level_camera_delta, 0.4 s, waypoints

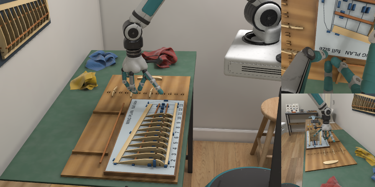R -54 747 1497, 1 100 0, -81 1 -59, 12, tips 0 -14 146, 113 -37 129, 8 11 147, -8 12 146, -111 -36 131. Base. Camera 840, -2 46 89, 100 5 0

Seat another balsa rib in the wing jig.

R439501570501550501501t500500500i500500500m500500500r500500500l498499498 B500500500
